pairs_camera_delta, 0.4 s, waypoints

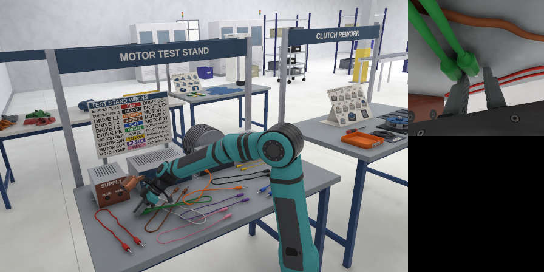R -297 338 1237, -62 78 6, 30 31 -90, 21. Base. Camera 735, -5 -94 -33

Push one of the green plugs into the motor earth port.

position x=+12 y=-2 z=+3 | base forward=+0 left=+0 turn_left=+0.0
